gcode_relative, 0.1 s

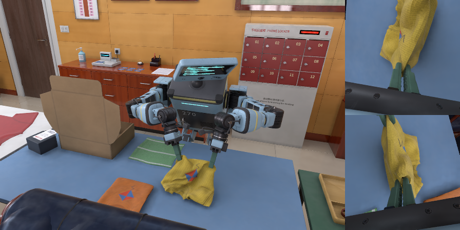R 658 42 887, 33 42 -84, 93 -1 36, 5. L 659 193 883, 37 -14 -92, -93 -3 -37, 7. Base. Camera 1581 301 1536, -87 -28 -41, -31 95 1

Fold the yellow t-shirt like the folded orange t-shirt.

T1 G91 G1 X-7.5 Y0.3 Z-8.9 A0.1 B2.4 C-0.1 S0.0
T2 G91 G1 X-7.8 Y-0.3 Z-8.8 A-0.1 B2.2 C0.0 S7.7
